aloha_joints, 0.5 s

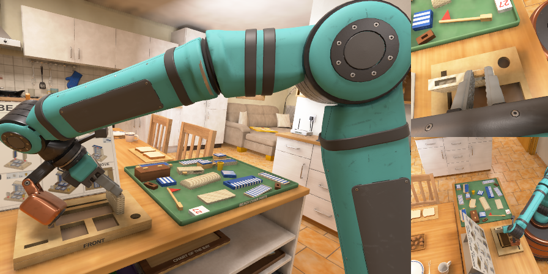R joints -65 14 97 -33 100 -45, 426 512 888, 29 -64 -71, -91 -41 0, 17. Base. Camera -127 427 1136, 95 -24 -18, -22 -97 9
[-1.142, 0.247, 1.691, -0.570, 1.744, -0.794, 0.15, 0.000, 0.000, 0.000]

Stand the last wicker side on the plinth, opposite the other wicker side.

[-1.143, 0.241, 1.678, -0.571, 1.762, -0.804, 0.29, 0.000, 0.000, 0.000]
